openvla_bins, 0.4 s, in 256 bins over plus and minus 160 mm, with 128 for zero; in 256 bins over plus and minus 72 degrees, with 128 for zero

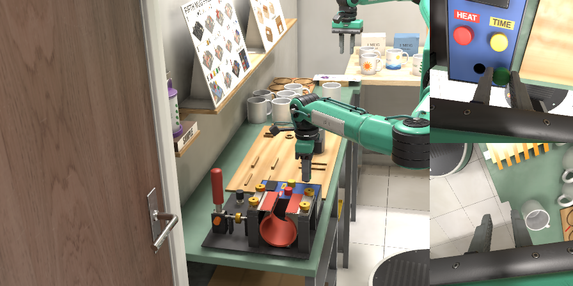R 522 -366 2193, 7 91 40, -89 -13 45, 28. L 268 92 1616, 7 91 40, 30 -40 87, 24. Base. Camera 849, -7 -92 -39

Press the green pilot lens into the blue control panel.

128 128 128 128 128 128 64 129 143 109 128 128 128 0 128 128 128
